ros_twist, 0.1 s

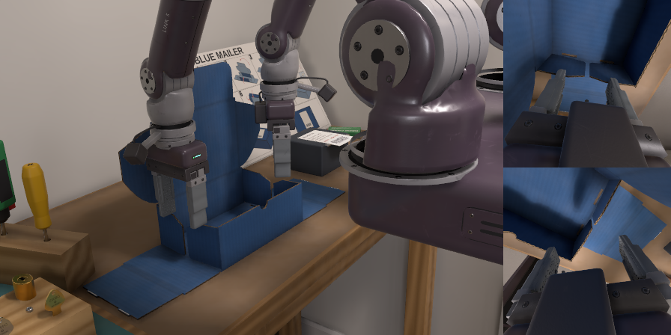R 427 -101 960, 0 1 -100, 62 -79 -1, 94. L 457 132 937, 0 -1 -100, -100 4 0, 64. Base. Camera -138 663 1300, 60 -72 -35, -78 -63 -5

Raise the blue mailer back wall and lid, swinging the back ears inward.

right_twist: {linear: {x: 0.027, y: -0.195, z: -0.047}, angular: {x: 0.18, y: 0.04, z: -1.16}}
right_gripper: {position: 0.094}
left_twist: {linear: {x: 0.000, y: 0.000, z: 0.000}, angular: {x: 0.00, y: 0.00, z: 0.00}}
left_gripper: {position: 0.064}
cmd_vel: {linear: {x: 0.000, y: 0.000}, angular: {z: 0.00}}
